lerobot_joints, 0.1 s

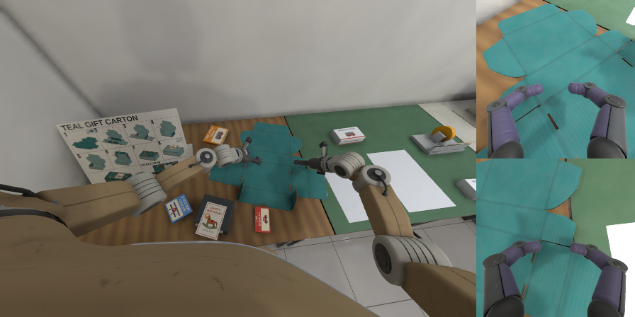R joints 28 8 -11 65 -40 -48 127, 549 -179 44, 50 32 -81, 27 -94 -20, 43, tips 0 -30 130, 0 29 131. L joints 29 7 -43 64 -15 -31 122, 543 53 41, 62 -41 -67, -51 -86 5, 37, tips 0 27 130, 0 -26 131. Torso joints 579. Base. Head 14 55. Camera 88 17 658, 55 14 -82, 24 -97 0
{"right_j1.pos": 28.2, "right_j2.pos": 8.3, "right_j3.pos": -10.8, "right_j4.pos": 64.5, "right_j5.pos": -39.6, "right_j6.pos": -47.9, "right_j7.pos": 127.0, "right_grip.pos": 34, "right_thumb_x.pos": 0.0, "right_thumb_y.pos": -29.8, "right_thumb_z.pos": 130.3, "right_index_x.pos": 0.0, "right_index_y.pos": 29.4, "right_index_z.pos": 131.1, "left_j1.pos": 29.0, "left_j2.pos": 7.3, "left_j3.pos": -42.8, "left_j4.pos": 64.4, "left_j5.pos": -14.9, "left_j6.pos": -31.3, "left_j7.pos": 122.4, "left_grip.pos": 29, "left_thumb_x.pos": 0.0, "left_thumb_y.pos": 26.9, "left_thumb_z.pos": 130.4, "left_index_x.pos": 0.0, "left_index_y.pos": -26.4, "left_index_z.pos": 131.1, "t1.pos": 579.3, "forward.pos": 0.0, "left.pos": 0.0, "turn_left.pos": 0.0, "pan.pos": 14.0, "tilt.pos": 55.0}

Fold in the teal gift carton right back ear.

{"right_j1.pos": 33.8, "right_j2.pos": 7.4, "right_j3.pos": -12.8, "right_j4.pos": 51.0, "right_j5.pos": -33.9, "right_j6.pos": -41.9, "right_j7.pos": 121.4, "right_grip.pos": 35, "right_thumb_x.pos": 0.0, "right_thumb_y.pos": -29.9, "right_thumb_z.pos": 130.4, "right_index_x.pos": 0.0, "right_index_y.pos": 30.1, "right_index_z.pos": 131.1, "left_j1.pos": 33.3, "left_j2.pos": 3.5, "left_j3.pos": -43.8, "left_j4.pos": 48.6, "left_j5.pos": -13.1, "left_j6.pos": -19.4, "left_j7.pos": 117.6, "left_grip.pos": 29, "left_thumb_x.pos": 0.0, "left_thumb_y.pos": 26.9, "left_thumb_z.pos": 130.4, "left_index_x.pos": 0.0, "left_index_y.pos": -25.8, "left_index_z.pos": 130.9, "t1.pos": 579.2, "forward.pos": 0.2, "left.pos": 0.0, "turn_left.pos": 0.0, "pan.pos": 14.0, "tilt.pos": 55.0}
